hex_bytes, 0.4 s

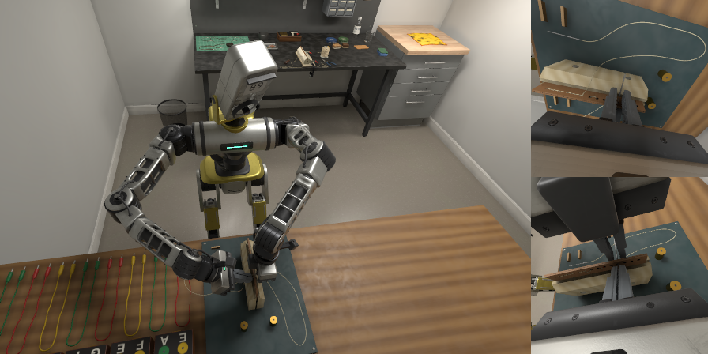R 1 852 389, 75 64 14, 19 -1 -98, 1. L 41 847 397, -6 100 -1, 18 0 -98, 11. Base. Camera 1808, 5 72 69, 100 -7 0

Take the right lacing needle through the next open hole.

800800800800800800FFF7E27FD7FE7FD8B77FCE6F800800800
